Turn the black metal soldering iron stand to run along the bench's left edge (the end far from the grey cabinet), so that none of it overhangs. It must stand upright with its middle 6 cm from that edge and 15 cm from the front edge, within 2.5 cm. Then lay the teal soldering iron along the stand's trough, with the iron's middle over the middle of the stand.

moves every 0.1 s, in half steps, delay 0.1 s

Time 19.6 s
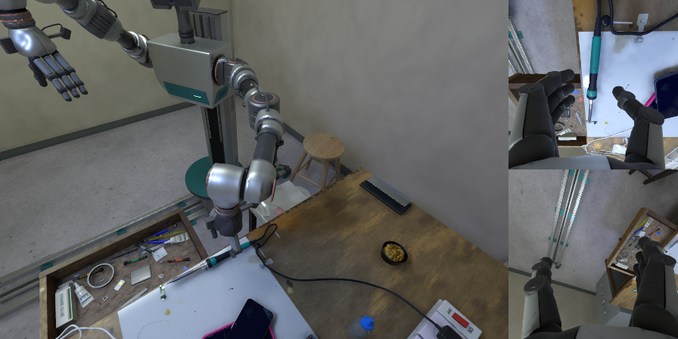C543 R366570402500600500589500454126t500425645i523574647m500574647r477574647e365543481 L486649327494600496549500413055t500538645i523466647m500465647r477466647e512592409

L496556498t500489500i500506500m500506500r500505500
L496546498t500495500i500506500m500506500r500505500
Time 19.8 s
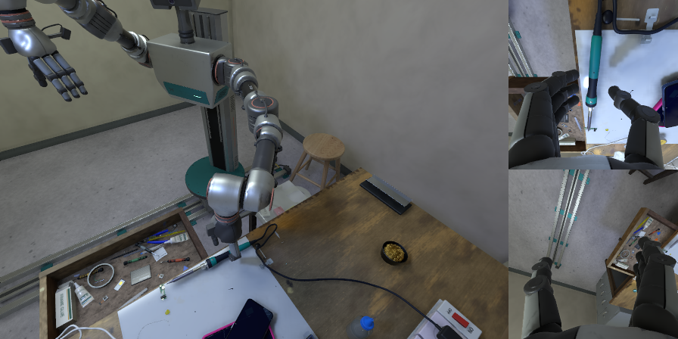C543 R366570402500600500589500454126t500425645i523574647m500574647r477574647e365543481 L485657326494600497549500413039t500530645i523473647m500472647r477473647e511597408

L498536498i500501500m500501500r500501500
L498528498t500497499i500503499m500503499r500503499
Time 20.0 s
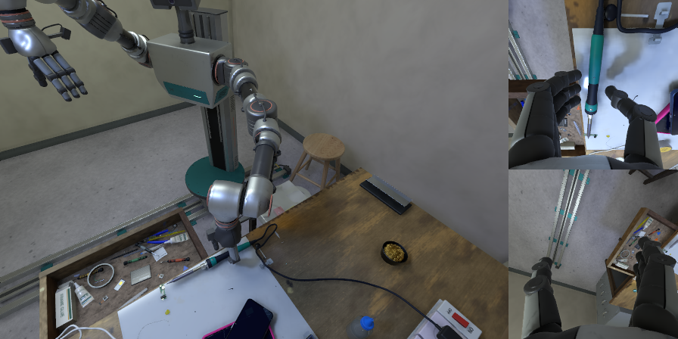C543 R366570402500600500589500454126t500425645i523574647m500574647r477574647e365543481 L485660326494600497549500413036t500528645i523475647m500474647r477474647e510598408

L500516498t500497500m500502500r500502500
Lt500496499i500503499m500503499
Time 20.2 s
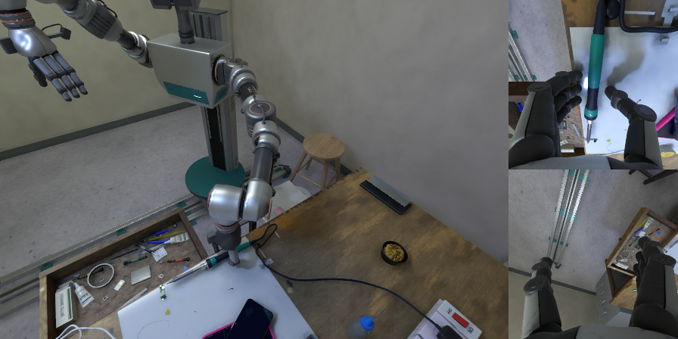C543 R366570402500600500589500454126t500425645i523574647m500574647r477574647e365543481 L484663326494600496549500413033t500526645i523476646m500475647r477475646e510600408

Lt500493498i500504499m500504499r500503499
Lt500490497i500505499m500506499r500505499
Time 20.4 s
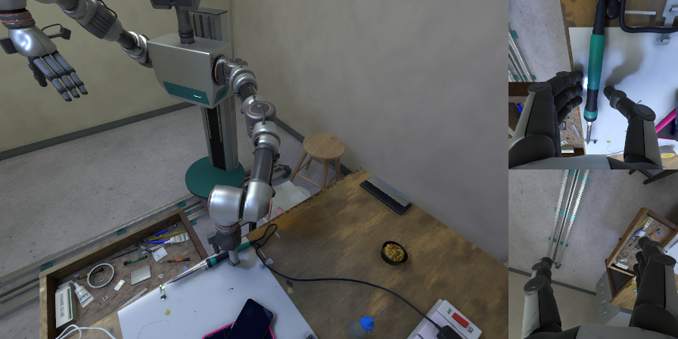C543 R366570402500600500589500454126t500425645i523574647m500574647r477574647e365543481 L485663326494600496549500413029t500524644i523478646m500477646r477476646e510600408

Lt500501501i500499501m500499501r500500501
Lm500498501r500499501
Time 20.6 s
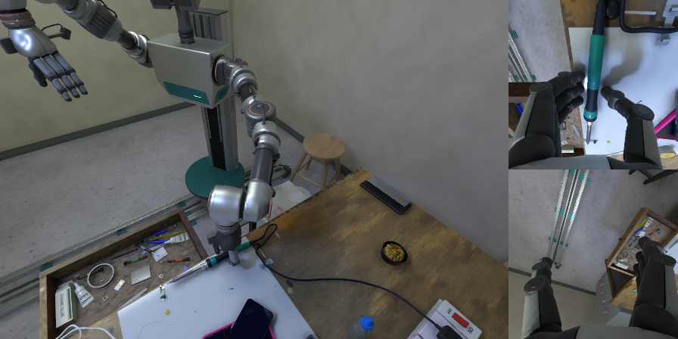C543 R366570402500600500589500454126t500425645i523574647m500574647r477574647e365543481 L485663326494600496549500413022t500520643i523480646m500480646r477479646e510600408

hold
Lr500499500
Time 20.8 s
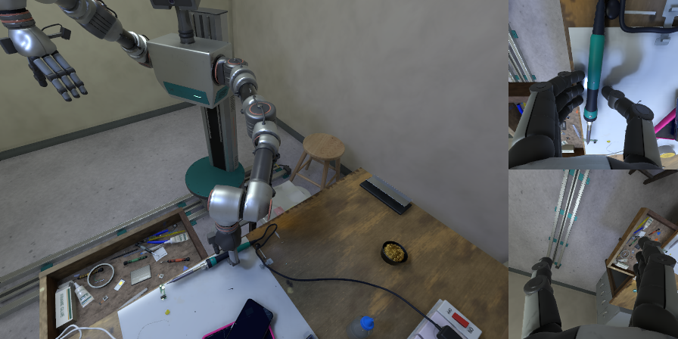C543 R366570402500600500589500454126t500425645i523574647m500574647r477574647e365543481 L485663326494600496549500413029t500524645i523478646m500477647r477477647e510600408

Lt500498500i500502500m500503500r500503500
Lt500495500i500505500m500505500r500505500
Lm500505500r500505500
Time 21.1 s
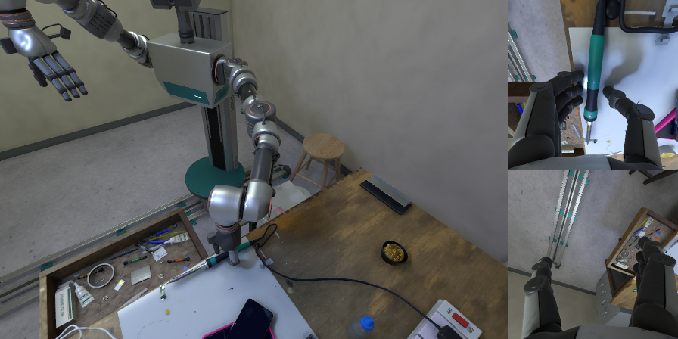C543 R366570402500600500589500454126t500425645i523574647m500574647r477574647e365543481 L485663326494600496549500413028t500524645i523478647m500478647r477477647e510600408

Lt500495500i500505500m500505500r500505500
Lt500495500i500505500m500505500r500505500
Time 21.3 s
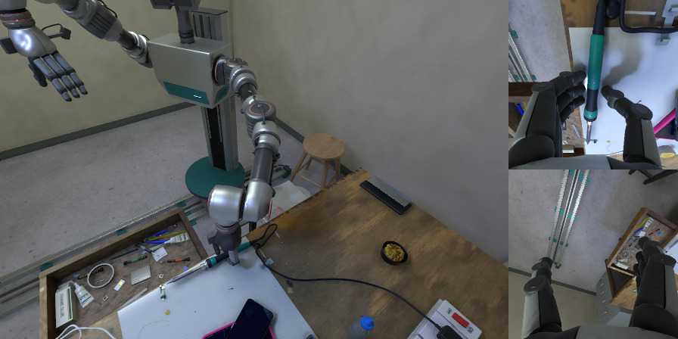C543 R366570402500600500589500454126t500425645i523574647m500574647r477574647e365543481 L485663326494600496549500413022t500521645i523481647m500481647r477481647e510600408

Lt500495500i500505500m500505500r500505500
Lt500499500i500505500m500506500r500501500
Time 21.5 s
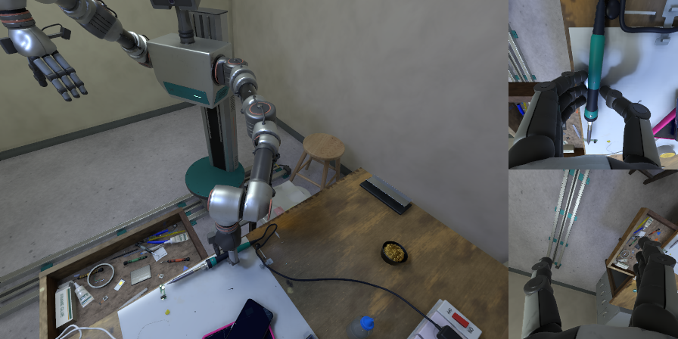C543 R366570402500600500589500454126t500425645i523574647m500574647r477574647e365543481 L485663326494600496549500413016t500518645i523484647m500484647r477483647e510600408

Lt500495498i500502499m500503499r500503499
Lt500485494i500506497m500507497r500508497
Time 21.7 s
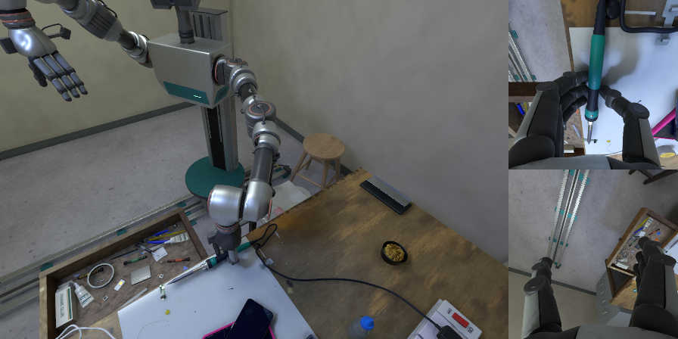C543 R366570402500600500589500454126t500425645i523574647m500574647r477574647e365543481 L485663326494600496549500413015t500518646i523485647m500485647r477484647e510600408

Lt500476488i500510495m500511495r500512495
Lt500475487i500512495m500512494r500513494
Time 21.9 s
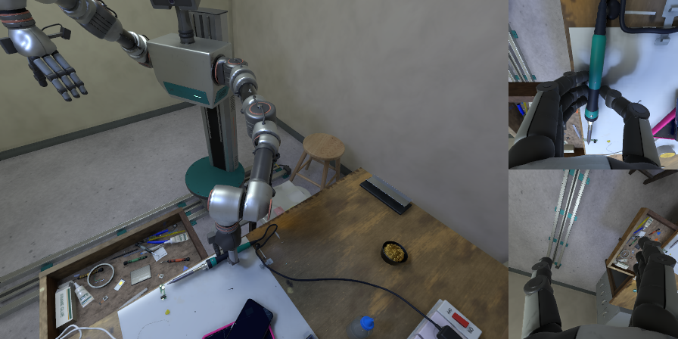C543 R366570402500600500589500454126t500425645i523574647m500574647r477574647e365543481 L485663326494600496549500413014t500517645i523486646m500486647r477484647e510600408

Lm500513495r500514495
hold
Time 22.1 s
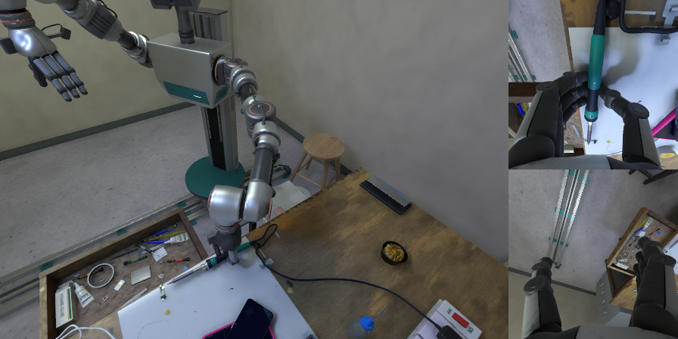C543 R366570402500600500589500454126t500425645i523574647m500574647r477574647e365543481 L485663326494600496549500413013t500516644i523486646m500485646r477485646e510600408

Lt500477489i500513496m500514495r500514495
hold
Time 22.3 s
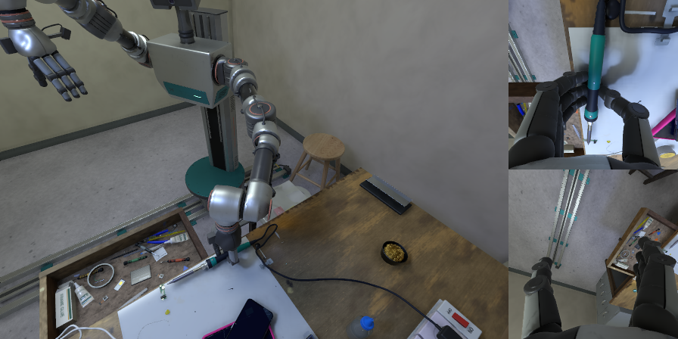C543 R366570402500600500589500454126t500425645i523574647m500574647r477574647e365543481 L485663326494600496549500413012t500516644i523485646m500485647r477484647e510600408

L500496500
L504482498
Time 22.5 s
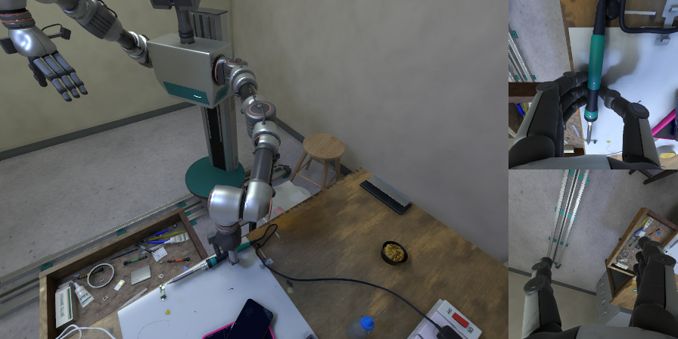C543 R366570402500600500589500454126t500425645i523574647m500574647r477574647e365543481 L485663326494600496549500413012t500516644i523485647m500485647r477484647e510600408

L508464496
L512444494
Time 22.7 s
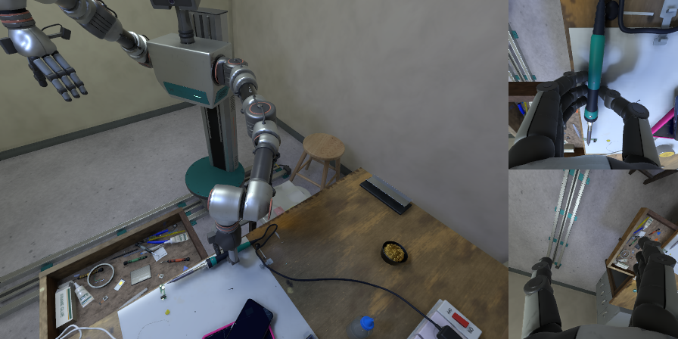C543 R366570402500600500589500454126t500425645i523574647m500574647r477574647e365543481 L485660325494600496549500413012t500516644i523485647m500485647r477484647e510598408

L518424491
L530412495500498500500
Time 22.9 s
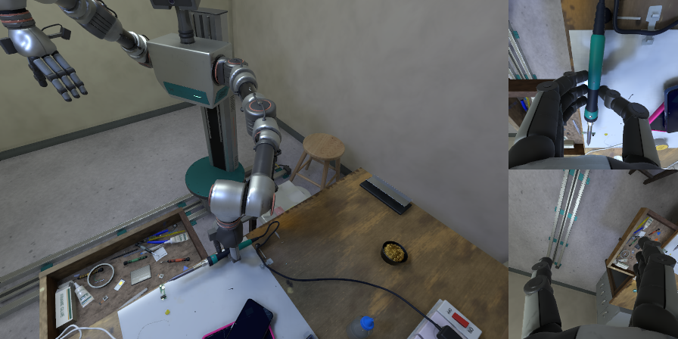C543 R366570402500600500589500454126t500425645i523574647m500574647r477574647e365543481 L487653325494600496549500413012t500516644i523485647m500485647r477484647e509594408

L544410500500492500500
L563424515502482500500
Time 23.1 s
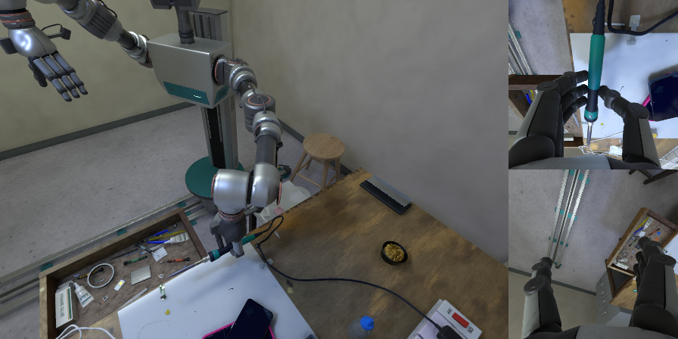C543 R366570402500600500589500454126t500425645i523574647m500574647r477574647e365543481 L489646324494600496549500413012t500516644i523485647m500485647r477484647e509592408

L577444529502474500500
L590468540500468500500
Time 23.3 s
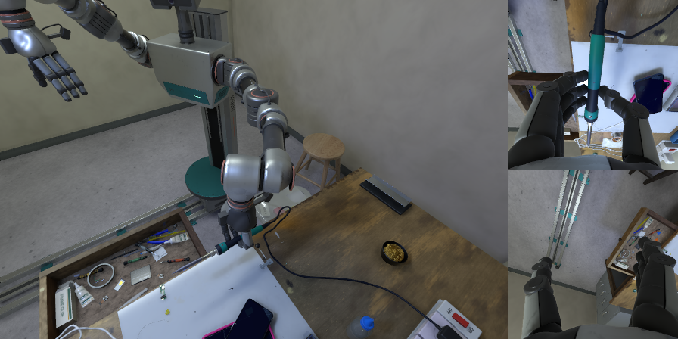C543 R366570402500600500589500454126t500425645i523574647m500574647r477574647e365543481 L498635326494600496557500418012t500516644i523485647m500485647r477484647e517587411

L592486548500466500500
L592496552500464500500
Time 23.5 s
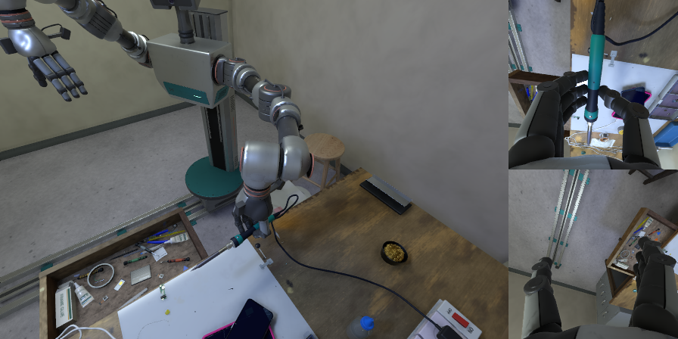C543 R366570402500600500589500454126t500425645i523574647m500574647r477574647e365543481 L506633330495600495565500424012t500516644i523485647m500485647r477484647e523586413

L590502552500464500500i500514494m500514494
L588504550502464500500e572504553
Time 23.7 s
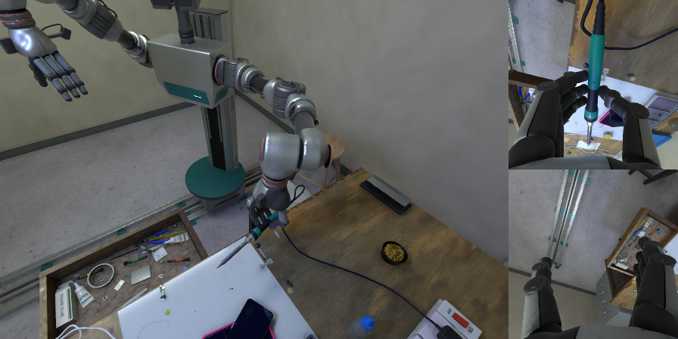C543 R366570402500600500589500454126t500425645i523574647m500574647r477574647e365543481 L516632335495600494575500433012t500516644i523485647m500485647r477484647e534587419

L586502548502464500500
L584502549502464500500
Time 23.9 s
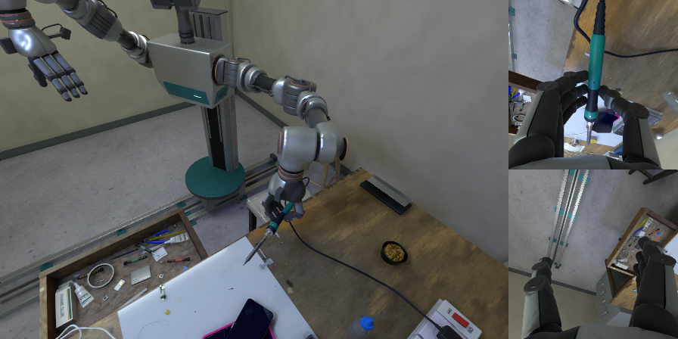C543 R366570402500600500589500454126t500425645i523574647m500574647r477574647e365543481 L529633342496600494585500448012t500516644i523486647m500485647r477484647e547588428

L584502549500464500500
L584502549500464500500
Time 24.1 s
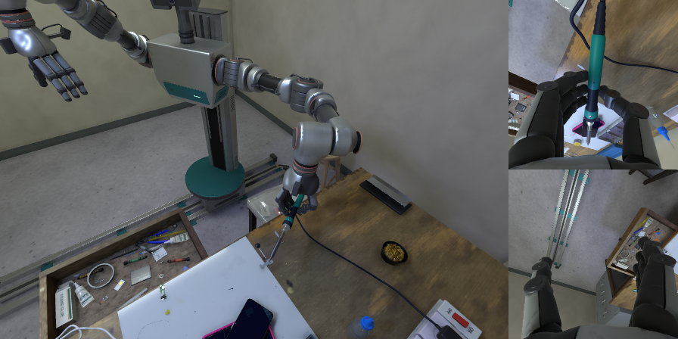C543 R366570402500600500589500454126t500425645i523574647m500574647r477574647e365543481 L538633348497600494592500460012t500516644i523486646m500485647r477484647e553590434

L584502549502464500500
L582502549502464500500
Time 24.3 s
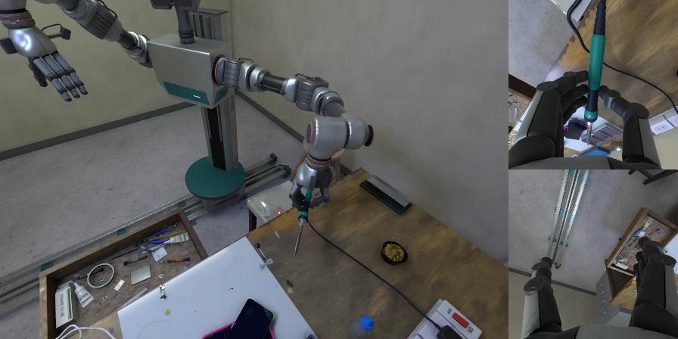C543 R366570402500600500589500454126t500425645i523574647m500574647r477574647e365543481 L548634353498600493596500474012t500516644i523486646m500486647r477484647e558592440

L582502547500464500500
L584502547500464500500
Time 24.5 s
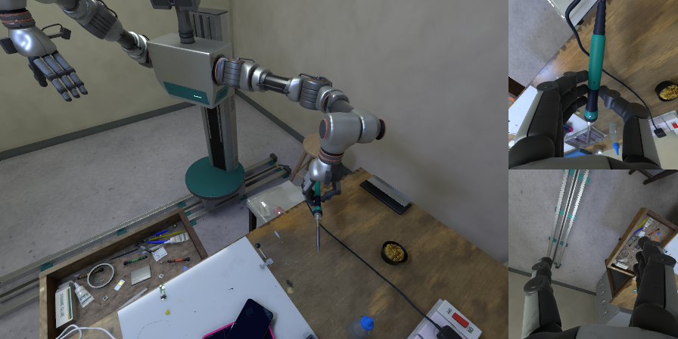C543 R366570402500600500589500454126t500425645i523574647m500574647r477574647e365543481 L557634359499600493599500487012t500516644i523486646m500486647r477484647e562594445

L584500549500464500500
L584502551500462500500
